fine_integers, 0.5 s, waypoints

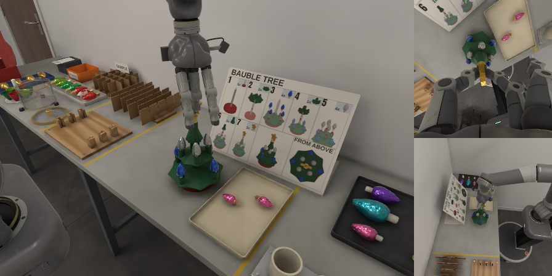R 547 -1 262, -3 -6 -100, -50 -86 7, 6, tips 0 -17 175, 30 99 175, 0 12 177, -30 95 176. Base. Camera 128 -452 571, 60 57 -56, 68 -73 -2
54663,-75,26221,29710,-8039,-289,551,0,-1715,17462,3034,9921,17474,0,1166,17685,-3034,9482,17624,0,0,0

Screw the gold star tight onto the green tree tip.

54751,3,26201,25829,-16962,-502,0,0,243,16555,3034,9560,17581,0,-1942,15967,-3034,9437,17644,7,1,1
